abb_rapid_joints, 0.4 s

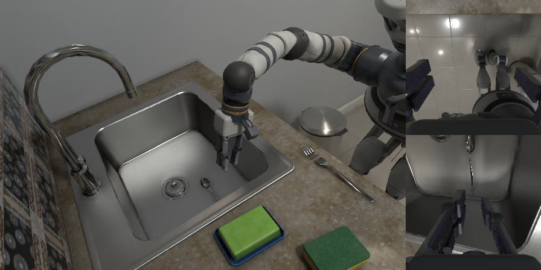R joints 151 5 52 39 -48 -80 117, 624 -112 906, 26 6 -96, -96 3 -26, 25. L joints 167 38 89 98 -47 -111 68, 334 159 1011, 0 0 -100, 0 -100 0, 120. Torso joints 320. Camera 855 314 1453, -28 -68 -67, -85 50 -16
T_ROB_R: MoveAbsJ [151.0,4.7,52.0,39.0,-48.1,-80.4,117.1], vmax, fine, tool0;
T_ROB_R: g_MoveTo 25.1;
T_ROB_L: MoveAbsJ [167.3,37.9,89.0,97.6,-46.7,-111.3,68.0], vmax, fine, tool0;
T_ROB_L: g_MoveTo 120.0;
Set_torso [320.0];

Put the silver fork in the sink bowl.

T_ROB_R: MoveAbsJ [157.2,-2.0,58.0,34.9,-47.2,-92.7,122.3], vmax, fine, tool0;
T_ROB_R: g_MoveTo 37.1;
T_ROB_L: MoveAbsJ [167.4,37.9,89.1,97.6,-46.6,-111.3,68.0], vmax, fine, tool0;
